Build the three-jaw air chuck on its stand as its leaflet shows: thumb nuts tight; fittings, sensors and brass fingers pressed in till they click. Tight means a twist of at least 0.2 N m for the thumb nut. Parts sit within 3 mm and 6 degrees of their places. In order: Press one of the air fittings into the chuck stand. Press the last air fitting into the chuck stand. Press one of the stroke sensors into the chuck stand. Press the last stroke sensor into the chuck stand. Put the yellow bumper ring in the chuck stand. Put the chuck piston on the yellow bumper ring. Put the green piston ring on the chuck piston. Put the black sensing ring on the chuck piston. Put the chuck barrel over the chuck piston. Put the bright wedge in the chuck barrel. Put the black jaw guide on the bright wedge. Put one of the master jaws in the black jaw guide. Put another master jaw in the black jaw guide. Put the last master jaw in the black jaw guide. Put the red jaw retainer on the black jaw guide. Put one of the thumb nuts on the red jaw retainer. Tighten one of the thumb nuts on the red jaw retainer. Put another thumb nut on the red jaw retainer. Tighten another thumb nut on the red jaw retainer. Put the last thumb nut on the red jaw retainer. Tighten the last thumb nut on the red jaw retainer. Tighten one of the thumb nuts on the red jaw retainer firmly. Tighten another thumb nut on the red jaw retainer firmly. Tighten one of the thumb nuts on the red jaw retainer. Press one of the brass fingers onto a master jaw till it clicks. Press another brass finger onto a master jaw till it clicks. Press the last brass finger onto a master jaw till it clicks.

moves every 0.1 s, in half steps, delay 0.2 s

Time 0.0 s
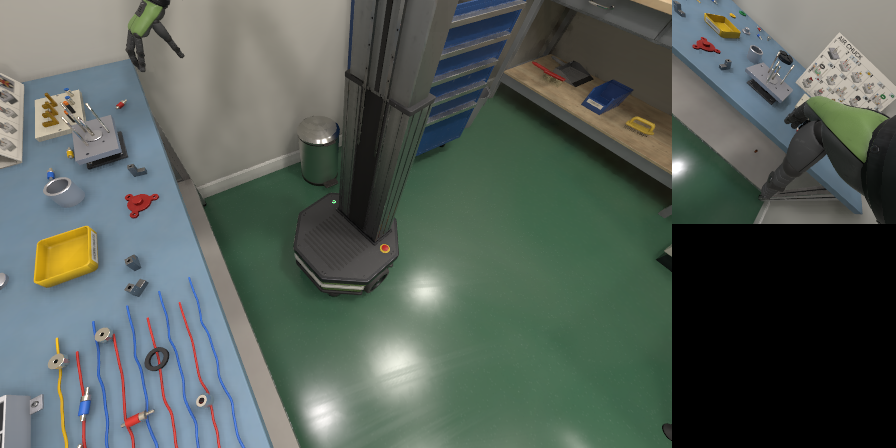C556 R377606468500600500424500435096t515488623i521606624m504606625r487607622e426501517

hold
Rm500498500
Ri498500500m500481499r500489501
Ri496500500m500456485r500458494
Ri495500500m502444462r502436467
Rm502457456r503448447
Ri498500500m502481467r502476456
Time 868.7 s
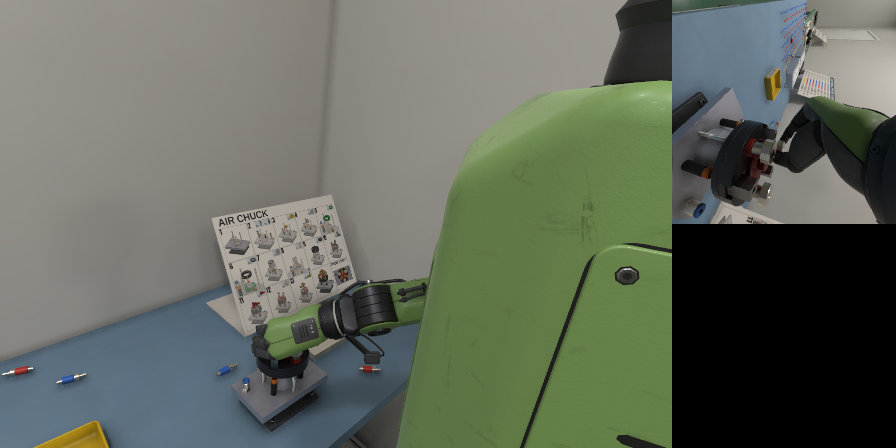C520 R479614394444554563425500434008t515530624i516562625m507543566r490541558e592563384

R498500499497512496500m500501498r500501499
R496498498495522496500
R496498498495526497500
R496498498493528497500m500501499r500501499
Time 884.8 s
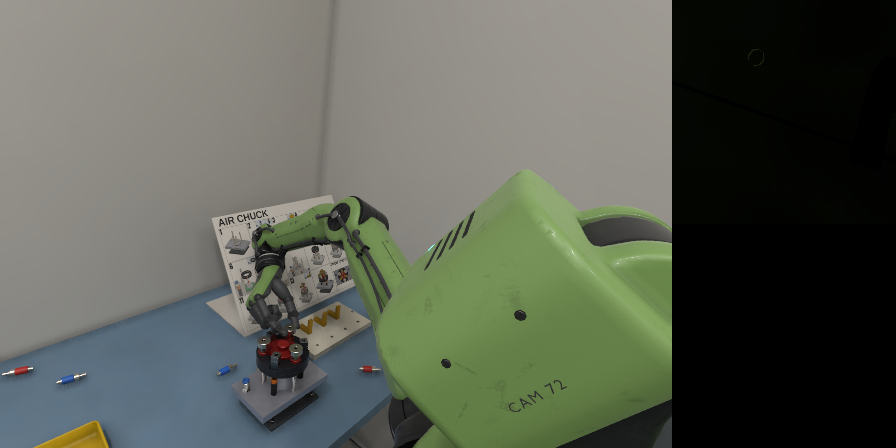C520 R488614407565556449439500421007t515532624i516564625m506543570r490541562e516559407

Rm500500497r500501497
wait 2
R502500501502512501500m500501497r500501498
R501500503502526501500
R503500504500532500500
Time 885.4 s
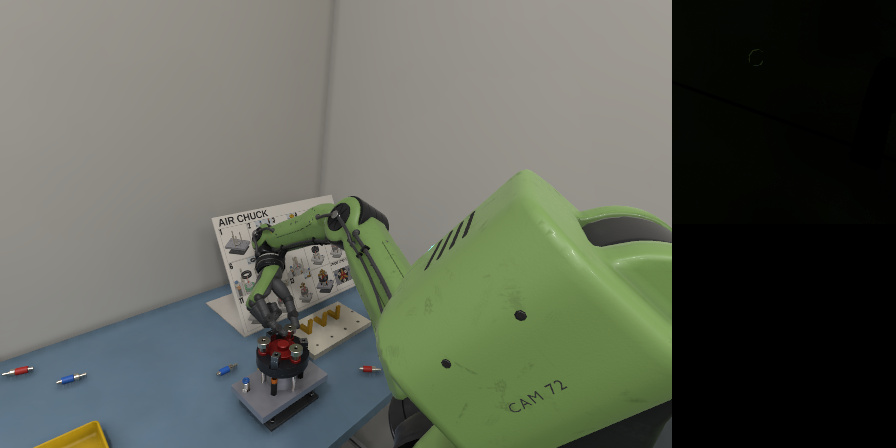C520 R488614407565556449439500421007t515532624i515564625m506544565r490541557e516559407

R503500504497532496500
R503502504494532495500
R501502503492532494500t505531486i506466484r500501500
R501502503490528493500t502511497i502487497r500501500
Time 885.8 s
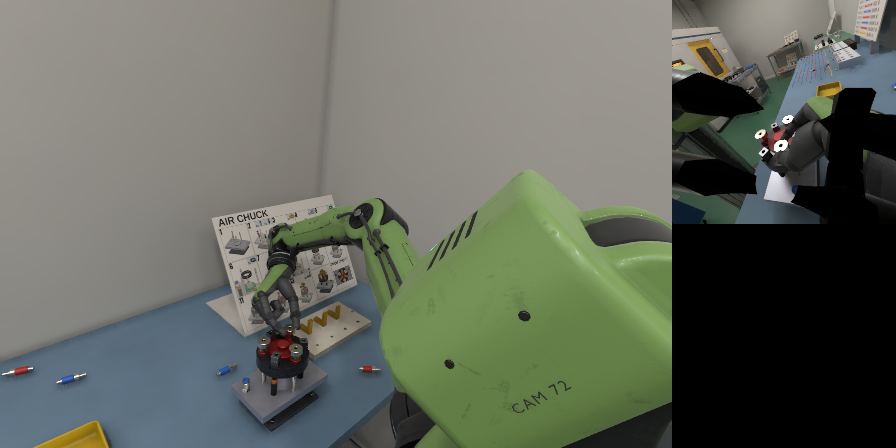C520 R488614407554556437424500435007t514533623i515565625m506545563r490542556e526561410

R501502503492522494500t501499500i499500500r500499500
R499502502491518496500t501497500i499501499r500499500
R500502500493514497500t501496500i499502499
R501502498495510497500t501497500i500504500
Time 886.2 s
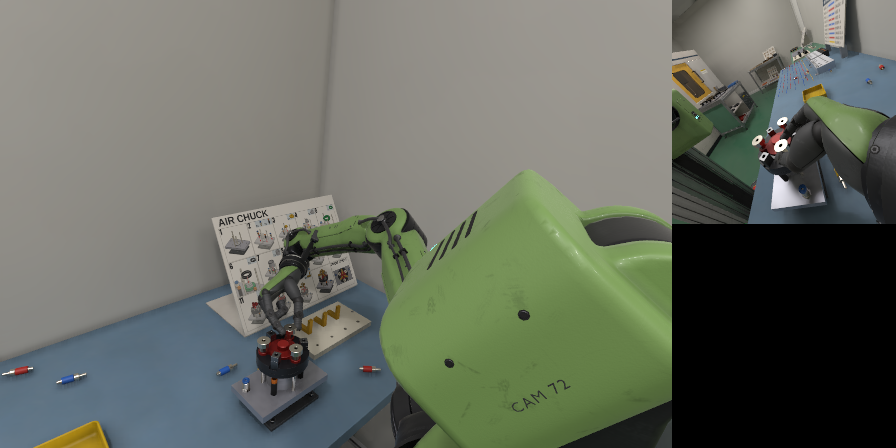C520 R489614407543549424413500451009t513532623i516567626m506545563r490543556e535565412

R500500500496506498500t501492500i500506500m500499505r500499504
R500500500t501494501i500503500m500498507r500498506
Rt501496501i500501500m500499509r500498506
Rm500500506r500499506
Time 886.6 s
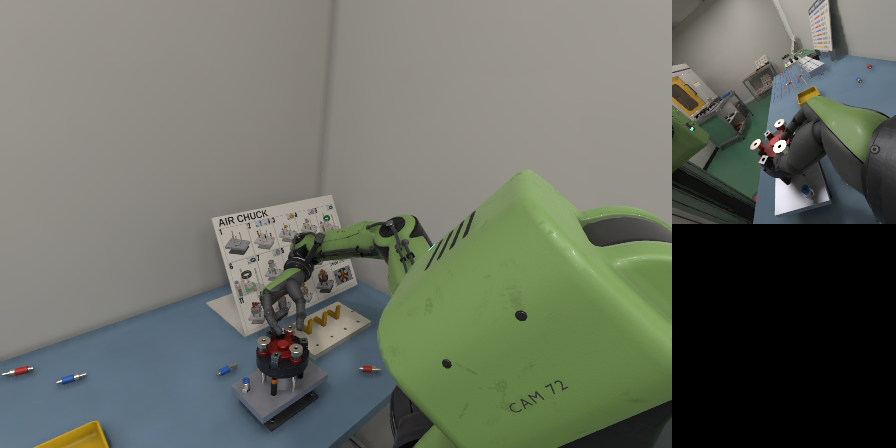C520 R488614407538545419409500458015t514527623i515570625m506544564r490542556e539568413

Rm500501504
Rr500500503
R499498497505490503500
R497498496511480505500m500500501
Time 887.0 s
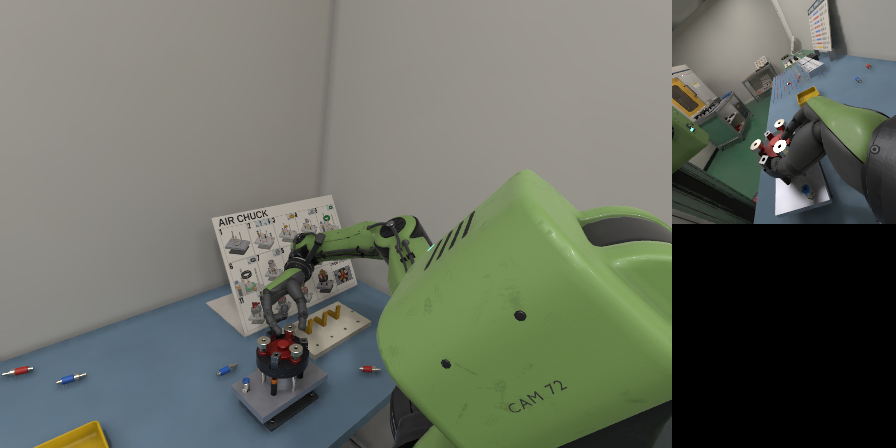C520 R488614407538545419409500458020t515523624i515571625m506543573r490540565e539568413

R494496495512476508500
R495498496510474507500
R497498496508474506500
R497498496506472505500
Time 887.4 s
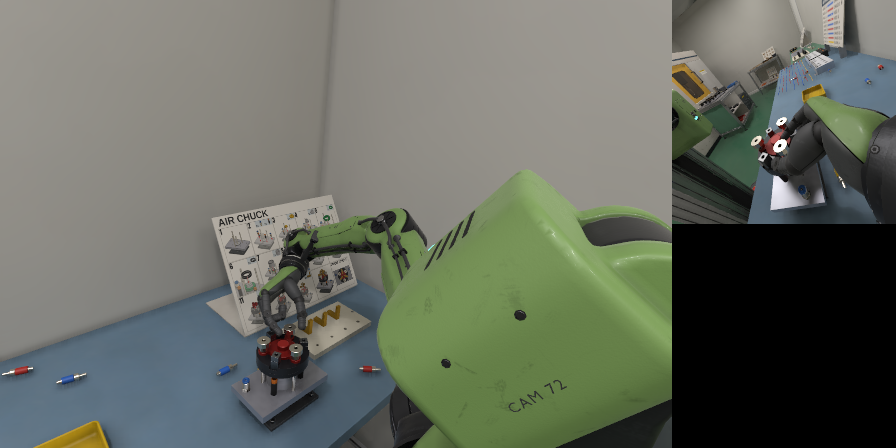C520 R488614407545551426415500448020t515523624i515571625m507543574r490540565e534564412

R495498496505472504500
R495498496504474502500
R496500498502482501500
R500500500
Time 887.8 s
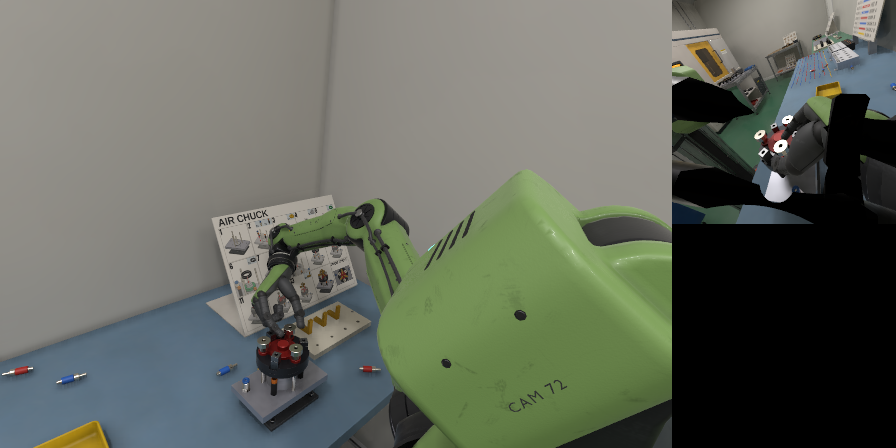C520 R488614407556556439427500432020t515523624i515571625m507543574r490540565e524560409

hold
Rt500504500i500496500
Rt500505500i500495500
Rt500505500i500495500
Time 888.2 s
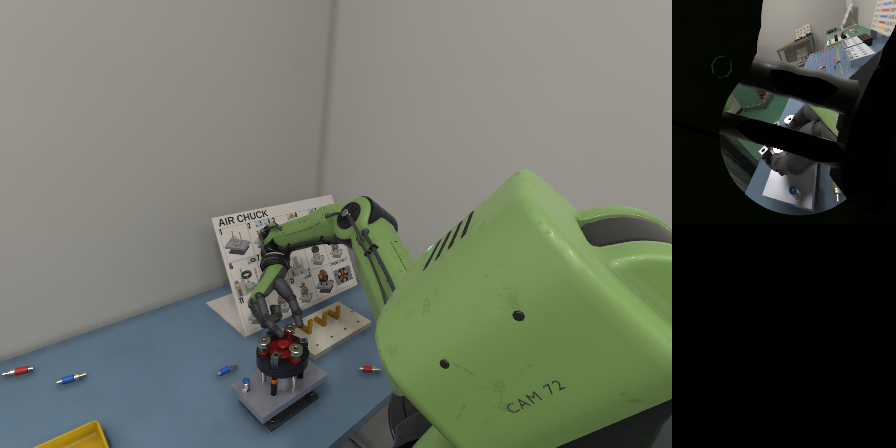C520 R488614407561557444432500426020t515523624i515571625m507543574r490540565e520559408

Rt500504500i500495500
Rt500504500i500494500
Rt500504500i500499500
Rt500499500i500497499
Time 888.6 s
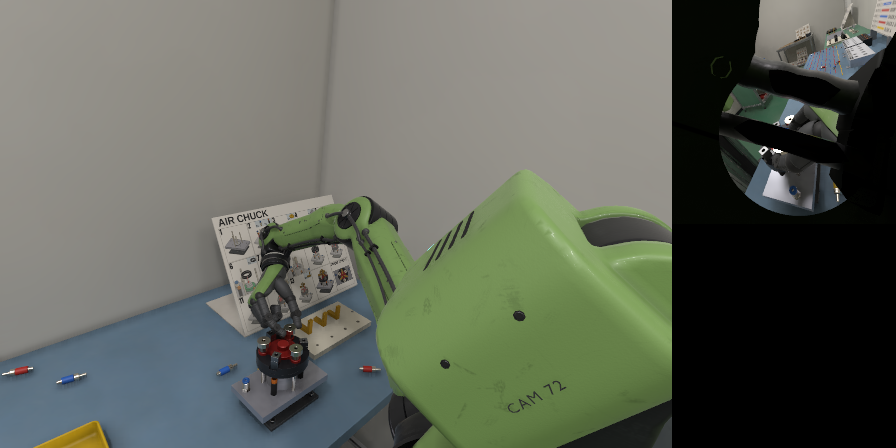C520 R488614407561557444432500426012t515528624i515566626m507543574r490540565e520559408

Rt502516495i503481494m500500499r500501499
Rt503532486i506466484m500500497r500500497
Rt506542478i509456475
Ri509458475m500500497r500500497
Ri509458475m500500497r500500497
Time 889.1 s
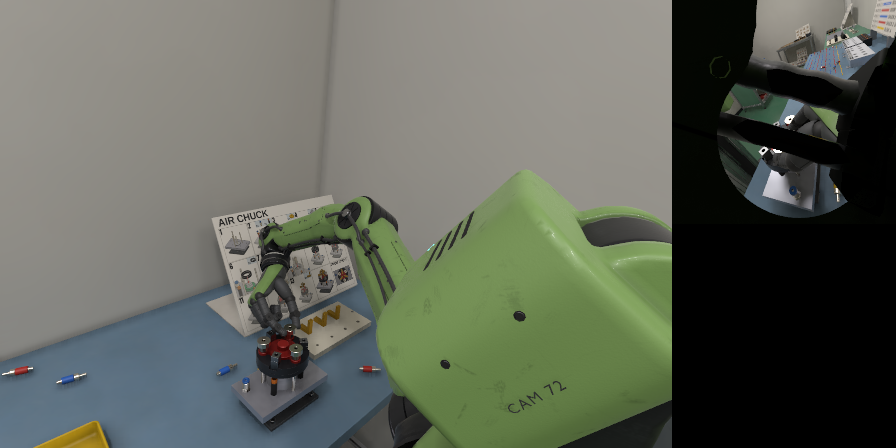C520 R488614407560557444432500426008t515530624i516564626m507543573r490540564e520559408

Ri509457475m500500497
Rm500500497r500501497
hold
Rm500500497r500501497
hold
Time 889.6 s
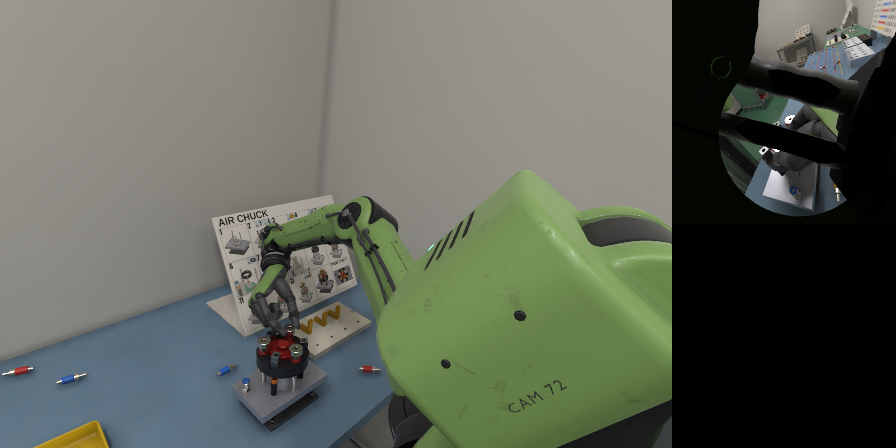C520 R488614407560557444432500426007t515532624i515564625m507544568r490541559e520559408

hold
R500500500500510500500m500500497r500501499
R501500503498520499500
R503500504497526496500
R501500503495526496500m500501499r500501499
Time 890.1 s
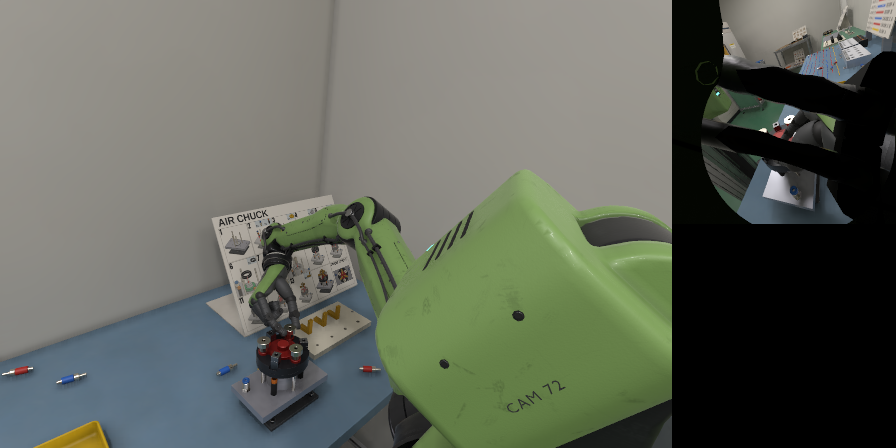C520 R488614407558557441429500430007t515532624i515564625m507544564r490542557e521560409

R501502503494524495500
R501502503494524495500
R499502502491524496500
R499504502489524495500t506530487i506464483
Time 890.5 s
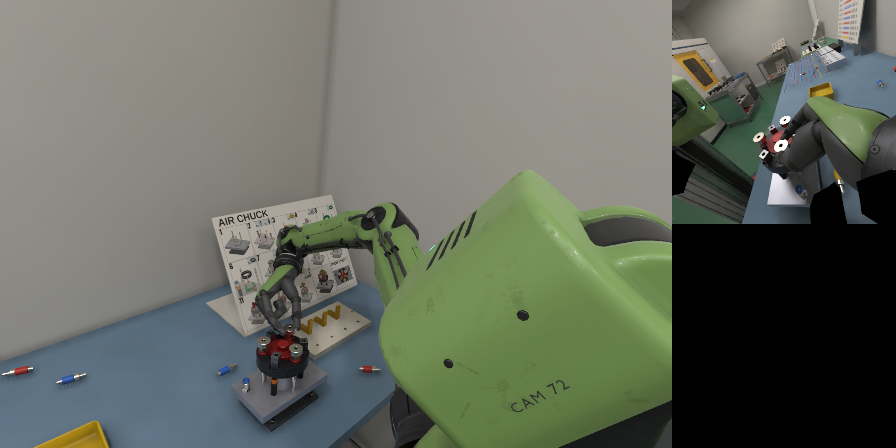C520 R489614407547552429417500445007t513533623i516565626m507545563r490543556e532563411

R499504502487524494500t503511497i502487496
R499504502487522494500t501499500i500500499
R501504498488518497500t500498500i500502500
R502502496490514497500t500497500i500504500
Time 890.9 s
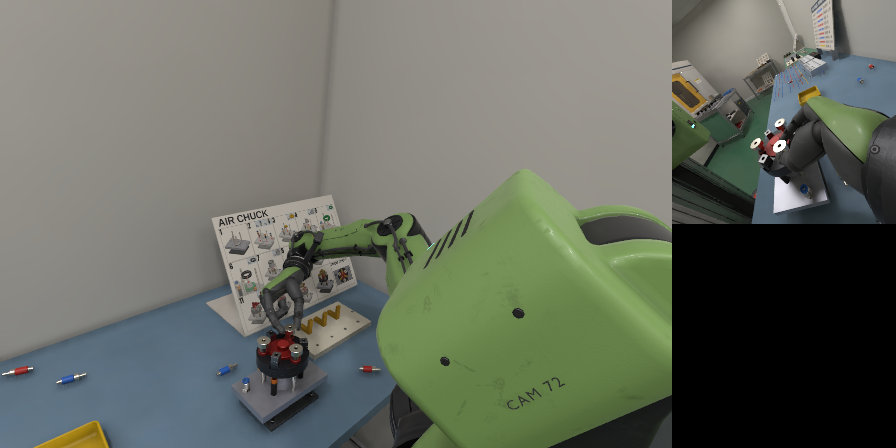C520 R488614408538545419410500457008t513532623i516565626m507545563r490543556e538567412

R501502498493510497500t500497500i500504500
R498502499495506497500t502492500i500506500m500499505r500498504
Rt502492501i499502500m500499506r500499505
Rt502495501m500500506r500499505
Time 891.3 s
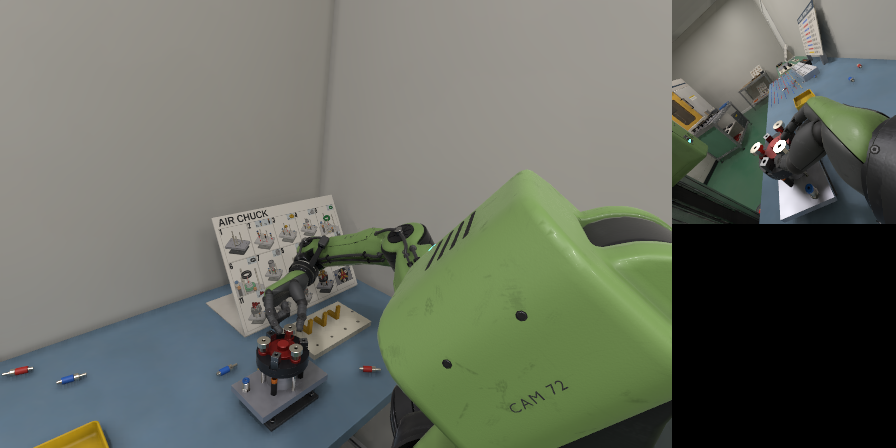C520 R488614408532539414406500465014t513528623i516570626m507545563r490543556e543571413

R500500500t501499501m499500506r500499506
Rm499500506r500499505
Rm500499504r500499504
R499500497507492503500m500500502
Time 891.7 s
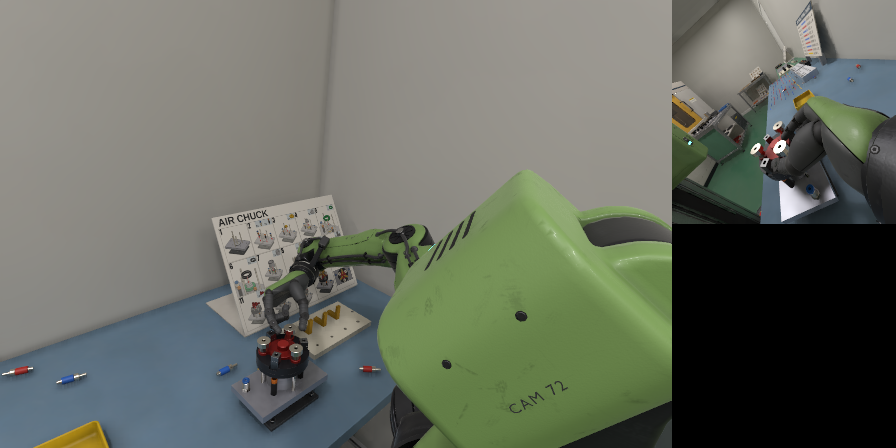C520 R488614407532538413406500466020t514522624i515570626m506544572r490541564e544572413

R497498496515482505500m500500501r500500501
R495496496517474506500i499501500
R495496496516472508500i499501499
R495496496514472509500
